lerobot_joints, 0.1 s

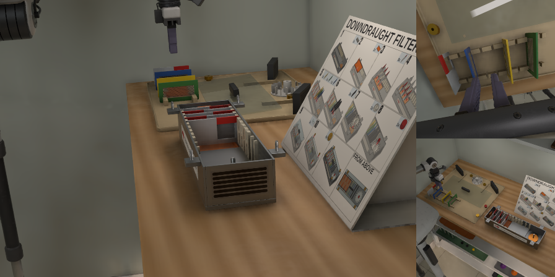R joints -89 101 88 107 79 89 -18, 637 272 932, 0 0 -100, 0 -100 0, 20. Torso joints 604. Base. Camera 483 -1541 1232, 12 94 -30, 99 -15 -6
{"j1.pos": -88.7, "j2.pos": 101.0, "j3.pos": 87.6, "j4.pos": 106.7, "j5.pos": 78.8, "j6.pos": 89.0, "j7.pos": -17.9, "grip.pos": 18, "t1.pos": 603.7, "forward.pos": 0.0, "left.pos": 0.0, "turn_left.pos": 0.0}

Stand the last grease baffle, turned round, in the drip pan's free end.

{"j1.pos": -90.4, "j2.pos": 99.9, "j3.pos": 88.9, "j4.pos": 99.1, "j5.pos": 80.4, "j6.pos": 89.3, "j7.pos": -8.6, "grip.pos": 18, "t1.pos": 603.7, "forward.pos": 0.0, "left.pos": 0.0, "turn_left.pos": 0.0}
